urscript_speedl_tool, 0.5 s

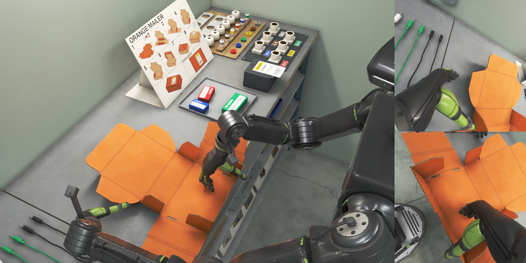R 82 940 803, 43 90 0, -90 43 -1, 93, tips 16 -14 122, 20 93 127, 4 96 125, -12 94 122, -27 95 107. L -246 906 680, 51 45 73, 80 -55 -22, 96, tips 15 18 120, 21 -112 121, 4 -112 122, -12 -113 118, -28 -110 98. Base. Camera 1797, 0 67 74, 100 0 0

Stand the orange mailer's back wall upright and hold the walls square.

speedl(in_tool([-0.001, 0.000, 0.000, 0.00, 0.00, 0.00]), a=5) # right
rq_move(4) # right
set_thumb([0.000, 0.000, 0.000]) # right
set_index([0.000, 0.000, 0.000]) # right
set_middle([0.000, 0.000, 0.000]) # right
set_ring([0.000, 0.000, 0.000]) # right
set_little([0.000, 0.000, 0.000]) # right
speedl(in_tool([0.018, 0.105, 0.101, 0.06, 0.16, 0.44]), a=5) # left
rq_move(0) # left
set_thumb([0.000, 0.000, 0.000]) # left
set_index([0.000, 0.000, 0.000]) # left
set_middle([0.000, 0.000, 0.000]) # left
set_ring([0.000, 0.000, 0.000]) # left
set_little([0.000, 0.000, 0.000]) # left
set_base([0.000, 0.000, 0.000])
